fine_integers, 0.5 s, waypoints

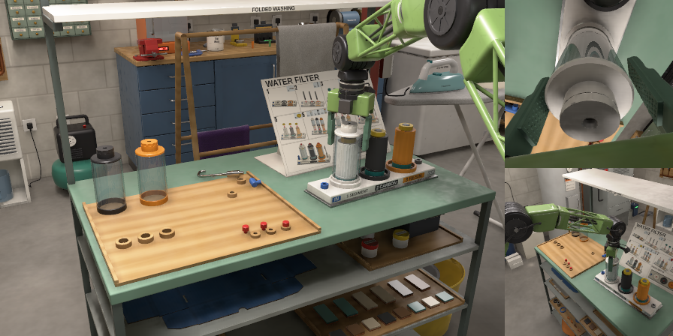R 1028 -151 143, 0 0 -100, -81 -59 0, 85. Base. Camera -56 568 592, 86 -35 -38, -38 -92 0
102751,-15125,14256,28005,-14204,-53,8522,0,0,0

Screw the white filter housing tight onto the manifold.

102728,-15113,14340,31345,-1769,-21,8521,-2,7,-3
